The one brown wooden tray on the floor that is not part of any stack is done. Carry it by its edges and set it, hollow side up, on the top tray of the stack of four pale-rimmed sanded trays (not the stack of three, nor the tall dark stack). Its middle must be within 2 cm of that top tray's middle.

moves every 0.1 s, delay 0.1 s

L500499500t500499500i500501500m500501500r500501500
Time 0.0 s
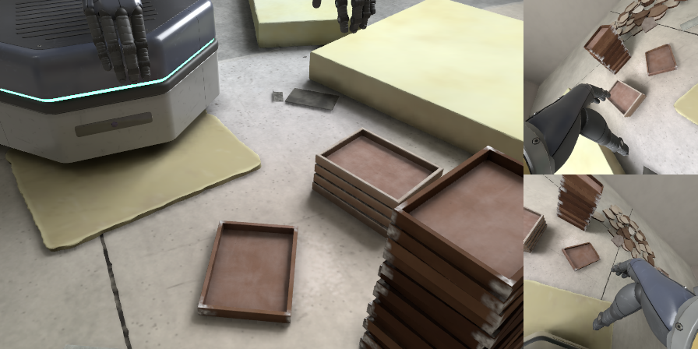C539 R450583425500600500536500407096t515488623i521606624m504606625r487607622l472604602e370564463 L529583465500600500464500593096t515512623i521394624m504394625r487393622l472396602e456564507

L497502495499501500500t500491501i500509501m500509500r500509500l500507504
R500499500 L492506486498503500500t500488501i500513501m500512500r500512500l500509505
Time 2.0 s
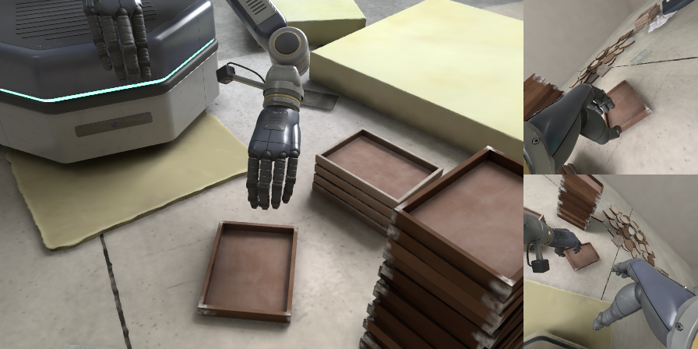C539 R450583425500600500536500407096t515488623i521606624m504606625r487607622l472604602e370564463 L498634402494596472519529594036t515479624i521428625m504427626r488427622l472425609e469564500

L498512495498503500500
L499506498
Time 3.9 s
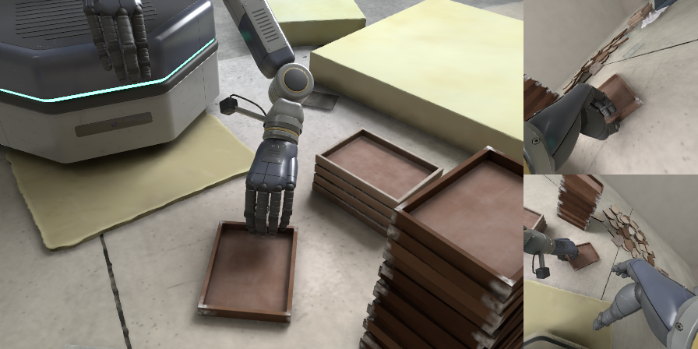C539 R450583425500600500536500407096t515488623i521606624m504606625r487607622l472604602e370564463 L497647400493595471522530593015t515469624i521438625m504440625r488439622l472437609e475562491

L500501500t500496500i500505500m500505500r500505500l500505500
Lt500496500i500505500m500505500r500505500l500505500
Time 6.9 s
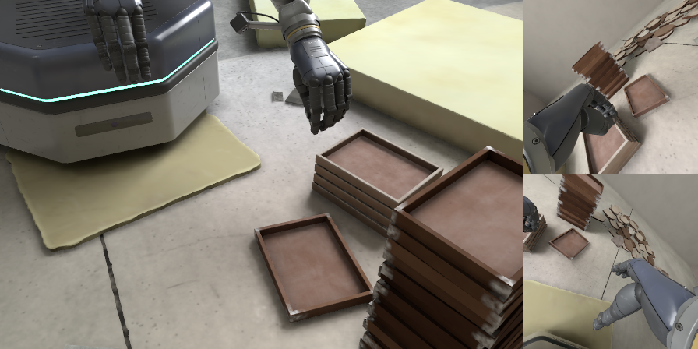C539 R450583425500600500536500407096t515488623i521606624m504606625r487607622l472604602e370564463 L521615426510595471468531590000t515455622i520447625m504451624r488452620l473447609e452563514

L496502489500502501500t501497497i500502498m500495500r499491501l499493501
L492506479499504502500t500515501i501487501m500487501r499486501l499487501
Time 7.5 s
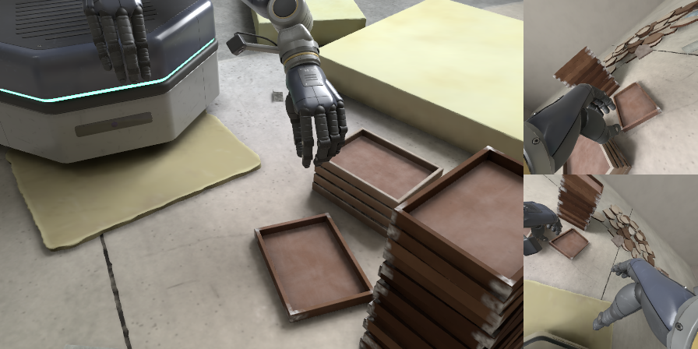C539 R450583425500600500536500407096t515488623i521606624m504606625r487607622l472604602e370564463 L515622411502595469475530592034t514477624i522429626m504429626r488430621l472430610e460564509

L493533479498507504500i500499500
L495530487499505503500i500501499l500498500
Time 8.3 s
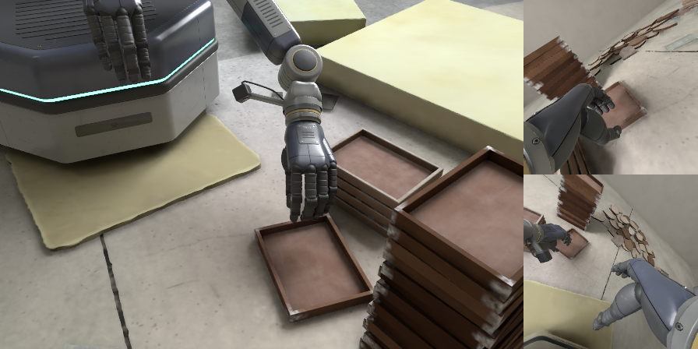C539 R450583425500600500536500407096t515488623i521606624m504606625r487607622l472604602e370564463 L511640402492594467484531594037t515479624i521428625m504428625r488427622l473425609e472563496

L500499500500500500500
hold
L500501500t500496500i500503500m500505500r500505500l500505500
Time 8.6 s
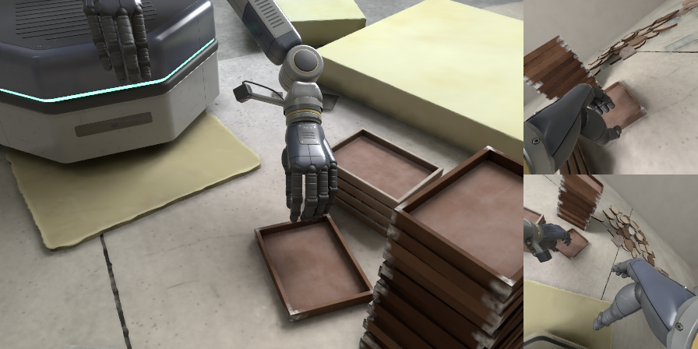C539 R450583425500600500536500407096t515488623i521606624m504606625r487607622l472604602e370564463 L511640402491594467484531594037t515479624i521428625m504428625r488427622l473425609e472563496

L500506500
L499511500m500505500r500505500l500505500
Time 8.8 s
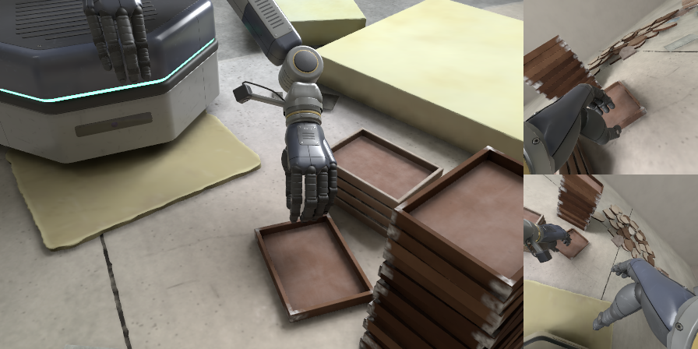C539 R450583425500600500536500407096t515488623i521606624m504606625r487607622l472604602e370564463 L511641402491594467484531594033t515477624i521429625m504430625r488430622l472428609e473563496

L499513500501500499500t500497500i500503500m500505500r500505500l500505500
L500511500m500505500r500505500l500505500
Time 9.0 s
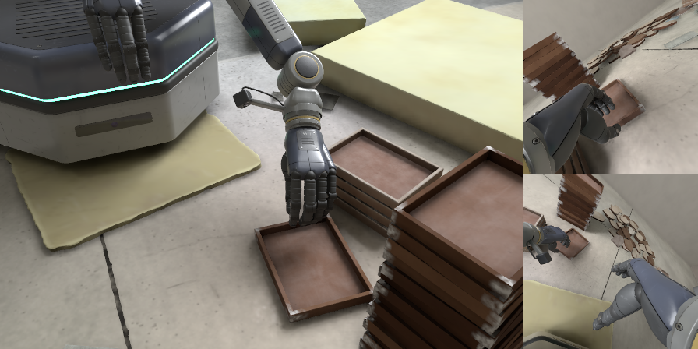C539 R450583425500600500536500407096t515488623i521606624m504606625r487607622l472604602e370564463 L511644402492594468484531594028t515475624i521431625m504434625r488433622l472431609e474563494

L501507500500500500500t500497500i500503500m500505500r500505500l500505500
L500505500t500497500i500503500m500505500r500505500l500505500
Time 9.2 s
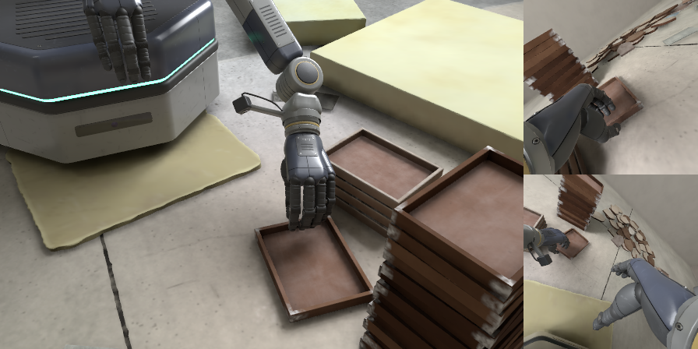C539 R450583425500600500536500407096t515488623i521606624m504606625r487607622l472604602e370564463 L511646402492594468484530594024t515474624i521433625m504437625r488436622l472434609e474563493

L500503500t500497500m500505500r500505500l500505500
L500502500t500497500i500503500m500505500r500505500l500505500
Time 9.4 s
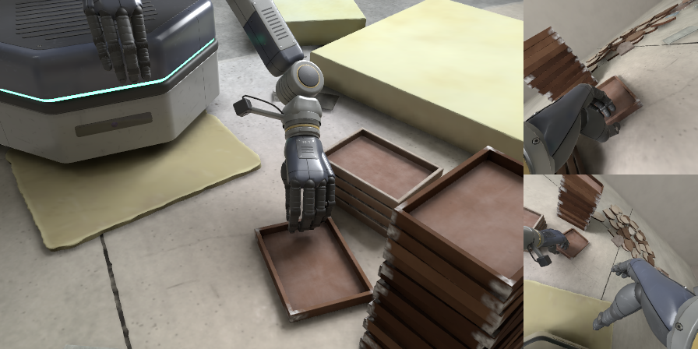C539 R450583425500600500536500407096t515488623i521606624m504606625r487607622l472604602e370564463 L511647402492594468484531594019t515472624i521435625m504441625r488440622l472438609e475562491

L500501500t500497500i500503500m500505500r500505500l500505500
L500501500t500497501i500503501m500505500r500505500l500506500
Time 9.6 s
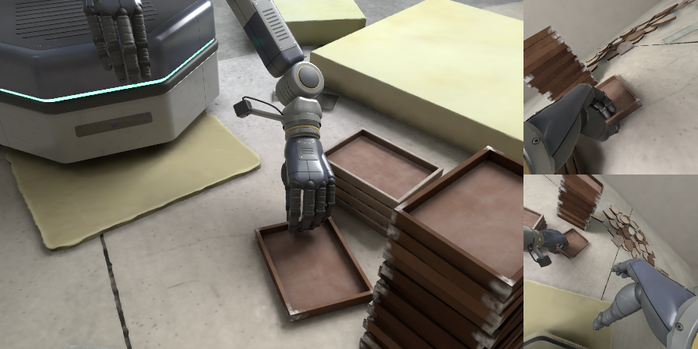C539 R450583425500600500536500407096t515488623i521606624m504606625r487607622l472604602e370564463 L511647402492594468484531594015t515470624i521437625m504444625r488443622l472441609e476562491

Lt500496501i500503501m500505500r500505500l500506500
Lt500495500i500504500m500504500r500504500
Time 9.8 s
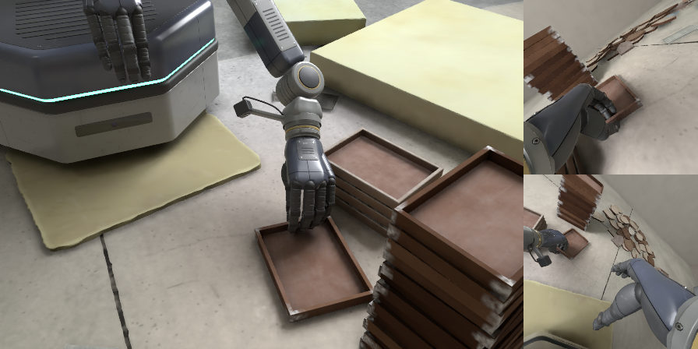C539 R450583425500600500536500407096t515488623i521606624m504606625r487607622l472604602e370564463 L511647402492594468484530594012t516470625i521438626m504447625r488446622l472445609e476562491

Lt499493500i500506500r500503500
Lt499493500i500506500m500501500
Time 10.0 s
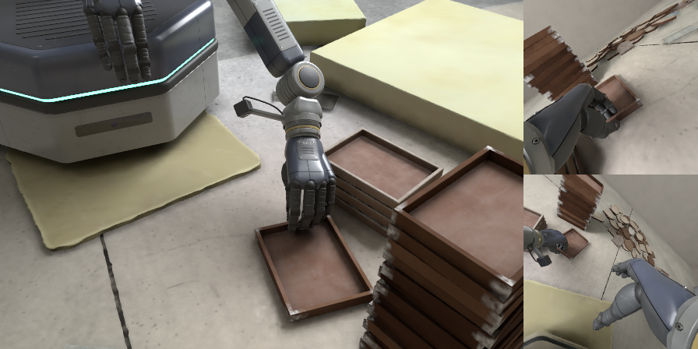C539 R450583425500600500536500407096t515488623i521606624m504606625r487607622l472604602e370564463 L512647402492594468484530594007t516467625i521441626m504448626r488448622l472447609e476562491

Lt499498500i500506500
Lt500496498i500506499m500502499r500501500l501501500
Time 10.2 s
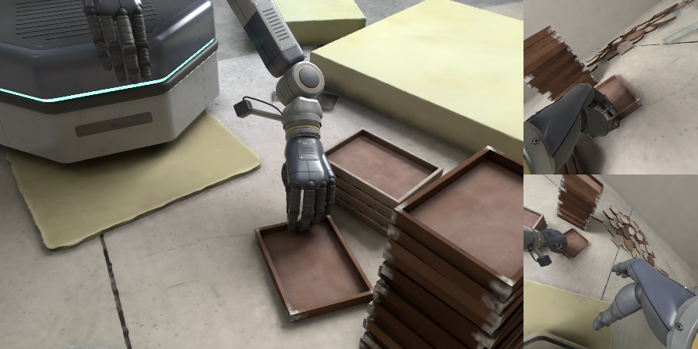C539 R450583425500600500536500407096t515488623i521606624m504606625r487607622l472604602e370564463 L511647402492594468484530594005t516466626i521445626m504448626r488449622l472447609e476562491

Lt501484495i499506498m500505498r500504500l501503500
Lt502474490i499510495m501507496
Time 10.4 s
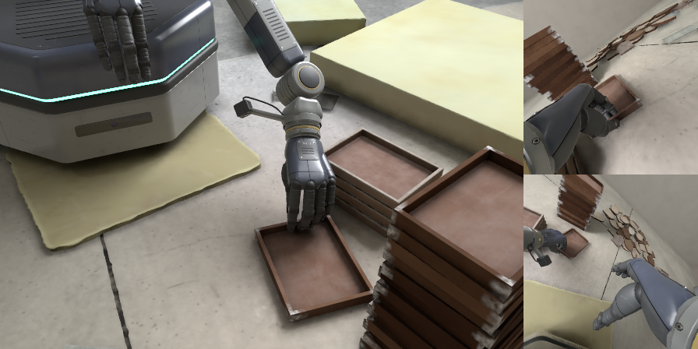C539 R450583425500600500536500407096t515488623i521606624m504606625r487607622l472604602e370564463 L511647402492594468484530594004t516466625i521446626m504448626r488450622l472448609e476562491

Lt503468486i499513493m501509495l500502500
Lr501505497
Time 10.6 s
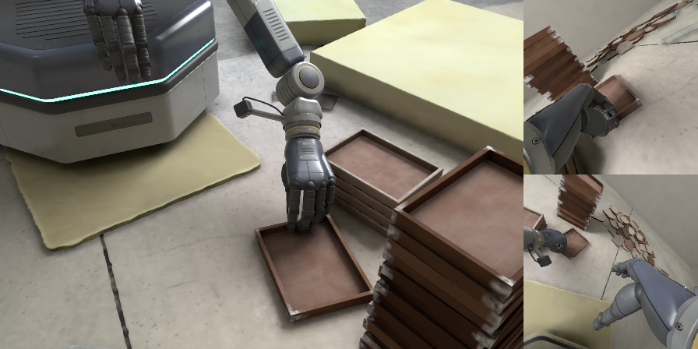C539 R450583425500600500536500407096t515488623i521606624m504606625r487607622l472604602e370564463 L511648402492594468484531594001t516464625i521446625m504449625r487451623l473450609e476562491

Lt502470487i499514494r501506497
L500499500
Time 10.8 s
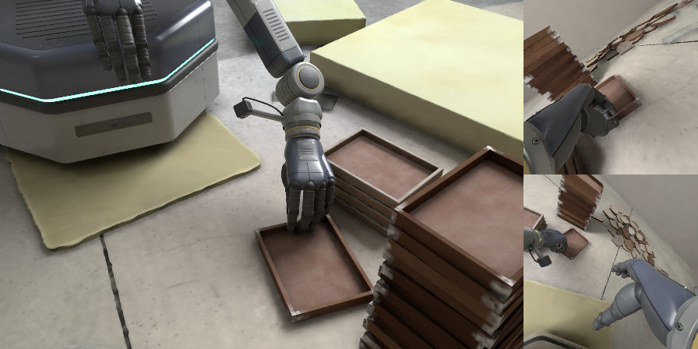C539 R450583425500600500536500407096t515488623i521606624m504606625r487607622l472604602e370564463 L511648402492594468484531594001t516463625i521446625m504449625r487451622l472450609e476562491

L500496501t502471487
L500491501
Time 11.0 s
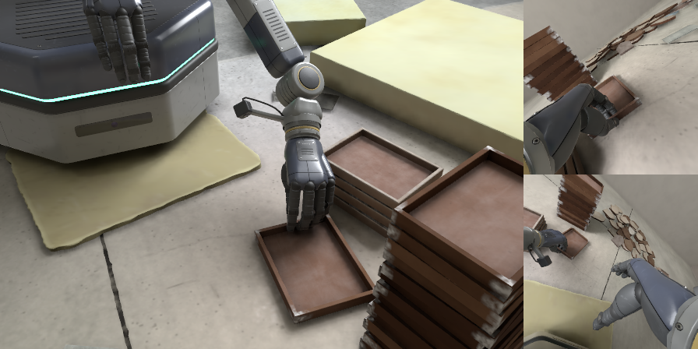C539 R450583425500600500536500407096t515488623i521606624m504606625r487607622l472604602e370564463 L511647402492594468484530594001t516463625i521445625m504449625r487452622l472450609e475562491

L500484500t502472488m501509496
L501479501500499500500t500480492i499512495m501506497r501503498
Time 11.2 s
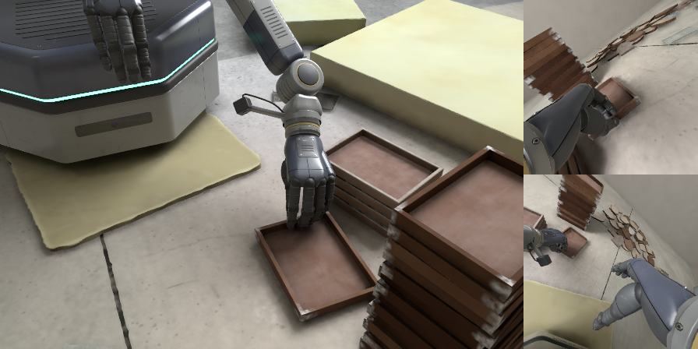C539 R451583425500600500536500407096t515488623i521606624m504606625r487607622l472604602e370564463 L511645402492594468484530594001t517463624i521445626m504449625r487452622l472450609e475562492

L502473503499496500500t500479492m500507497
L503468505499494500500t500476490i499515493
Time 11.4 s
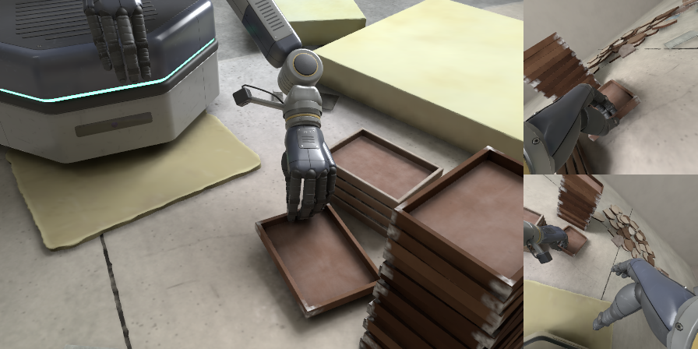C539 R451583425500600500536500407096t515488623i521606624m504606625r487607622l472604602e370564463 L512640403492594468483530594001t517463624i521444626m504449625r487453621l472450609e473563495

L504464509500493500500t500474489i498517493m501508496
L507463512500492500500t500472487i498518492m501509495r501503498
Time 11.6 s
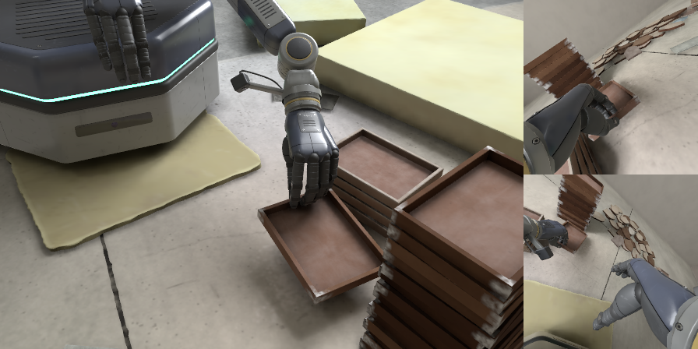C539 R450583425500600500536500407096t515488623i521606624m504606625r487607622l472604602e370564463 L513631405494594468477530593001t517462624i521444626m504449626r487452621l472450609e467564502

L510465517499491500500t500472488m501509495r501504498
L512469521499492500500r501503499
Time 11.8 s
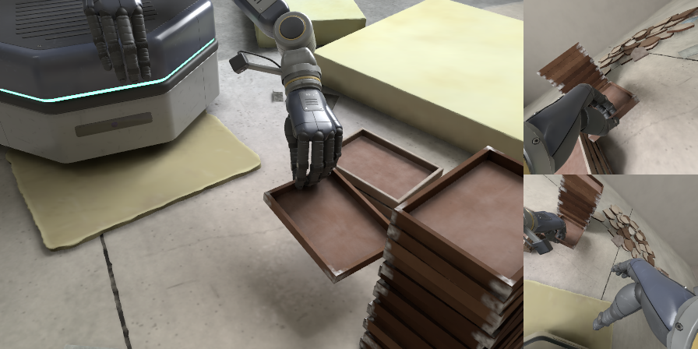C539 R450583425500600500536500407096t515488623i521606624m504606625r487607622l472604602e370564463 L514625407496594467472530591001t517462624i521444626m503449625r488453621l472450609e465564504

L515474525500492500500
L517479528500492500500
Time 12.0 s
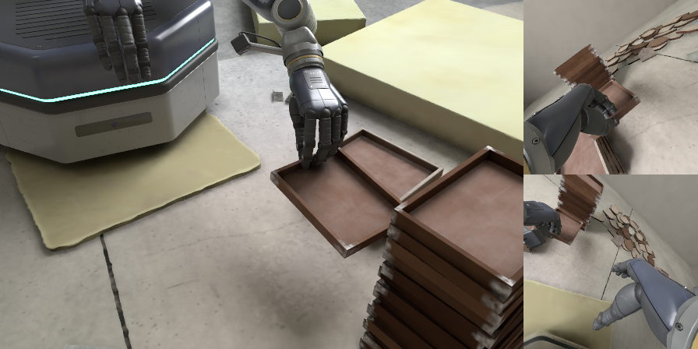C539 R450583425500600500536500407096t515488623i521606624m504606625r487607622l472604602e370564463 L518618414498594467465530589001t517462624i522444626m504449625r488452622l472450609e460564509

L518485531500492500500
L520490533500492500500
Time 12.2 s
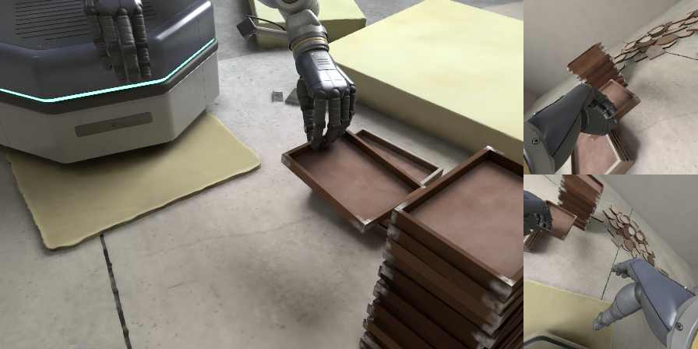C539 R450583425500600500536500407096t515488623i521606624m504606625r487607622l472604602e370564463 L522615420500594467460530586001t517462624i522444626m504449625r488452622l472450609e457564511

L520495533500492500500t499473488
L519499532499492500500
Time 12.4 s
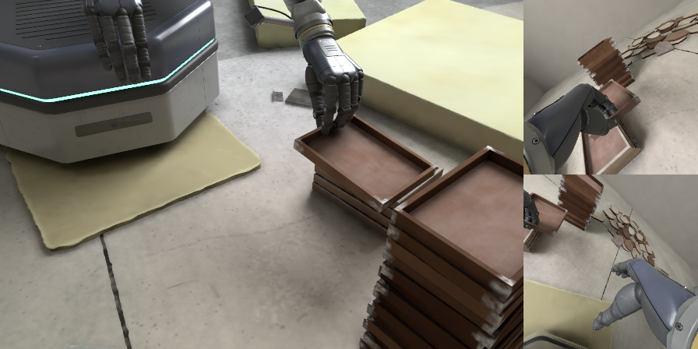C539 R450583425500600500536500407096t515488623i521606624m504606625r487607622l472604602e370564463 L527613428502594467454530584001t517462624i522444626m504449625r488452622l472450609e454563512

L517502530499493499500
L515504525500494499500
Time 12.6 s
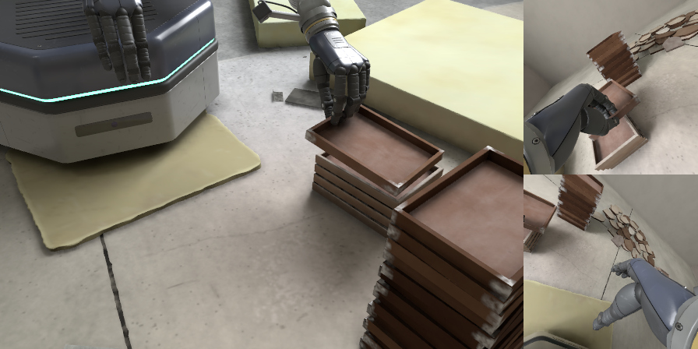C539 R450583425500600500536500407096t515488623i521606624m504606625r487607622l472604602e370564463 L531614434504594467450531581001t517462624i522444626m504449625r488452622l472450609e452563512

L512504520500495500500
L508503515500496500500
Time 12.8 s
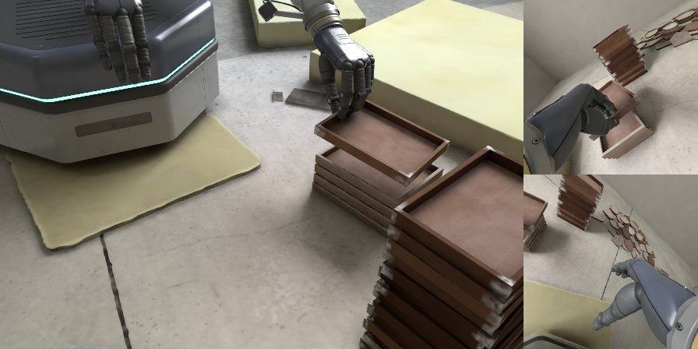C539 R450583425500600500536500407096t515488623i521606624m504606625r487607622l472604602e370564463 L534615439505594467447531579001t517462624i522444626m504449625r488452622l472450609e452563512

L505502510
L503501506500499499500t498473488
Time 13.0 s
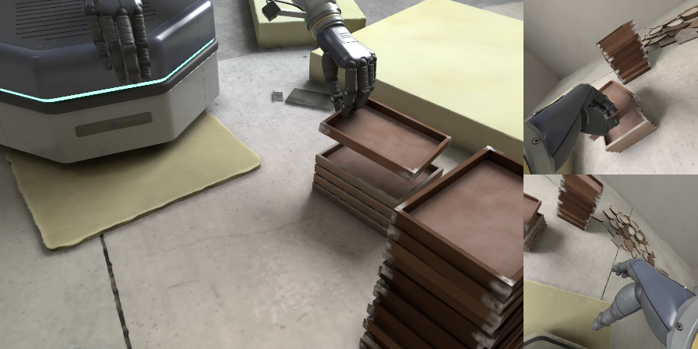C539 R450583425500600500536500407096t515488623i521606624m504606625r487607622l472604602e370564463 L535616441506594467445531578001t517462624i522444626m504449625r488452622l472450609e452563512

hold
L500499500
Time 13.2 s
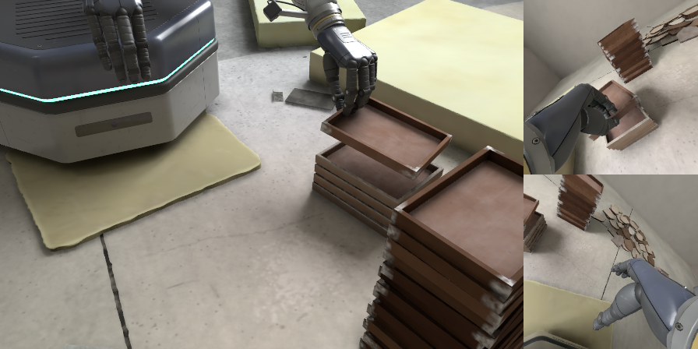C539 R450583425500600500536500407096t515488623i521606624m504606625r487607622l472604602e370564463 L535616442507594467445531578001t517462624i522444626m504449625r488452622l472450609e451563512

hold
hold
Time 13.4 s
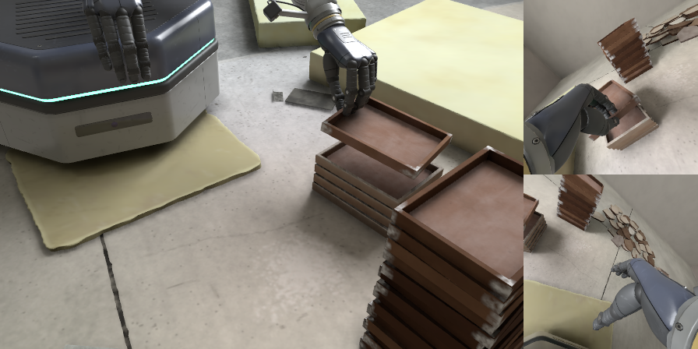C539 R450583425500600500536500407096t515488623i521606624m504606625r487607622l472604602e370564463 L535616442507594468445531578001t517462624i522444626m504449625r488452622l472450609e451563512

hold
L500504500500501500500
L500509500500503500500t497474488
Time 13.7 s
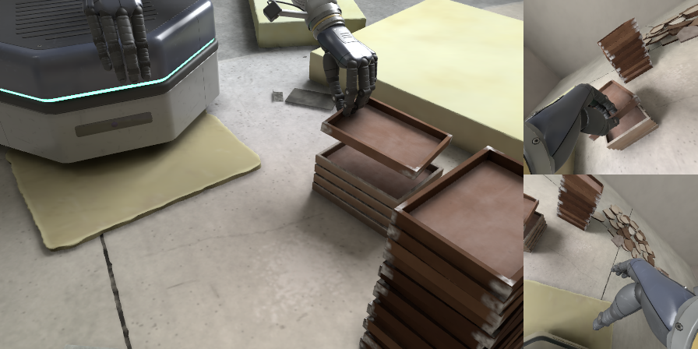C539 R450583425500600500536500407096t515488623i521606624m504606625r487607622l472604602e370564463 L535616442507594468445531578001t517462624i522444626m504449625r488452622l472450609e452563512

L500513501500505500500
L501515501499506499500
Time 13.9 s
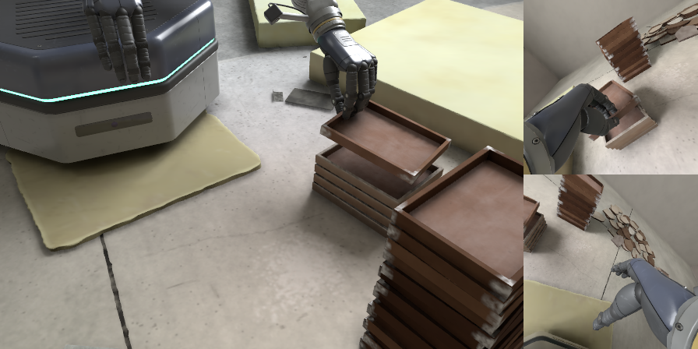C539 R450583425500600500536500407096t515488623i521606624m504606625r487607622l472604602e370564463 L535618442506594468447530579001t517462624i522444626m504449625r488452622l472450609e452563511

L501516500499505499500
L500515500500505499500
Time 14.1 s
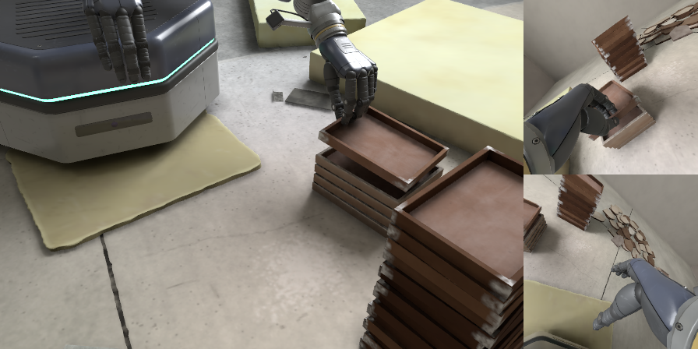C539 R450583425500600500536500407096t515488623i521606624m504606625r487607622l472604602e370564463 L535623442504594467451531582001t517462624i522444626m504449625r488452622l472450609e455564509

L500513501
L500510501
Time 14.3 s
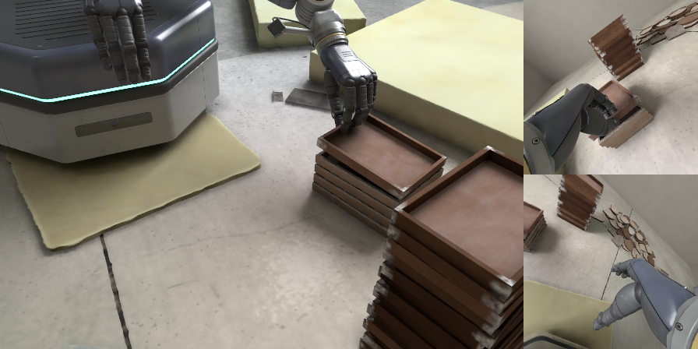C539 R450583425500600500536500407096t515488623i521606624m504606625r487607622l472604602e370564463 L535625442504594467454531583001t517462624i522444626m504449625r488452622l472450609e456564509

L500506500
L500504500
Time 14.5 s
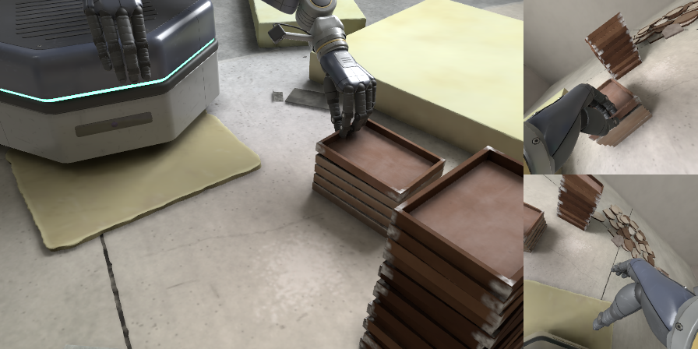C539 R450583425500600500536500407096t515488623i521606624m504606625r487607622l472604602e370564463 L535628442504594467454531583001t517463625i522445626m504449625r488452622l472450609e457564508

hold
hold
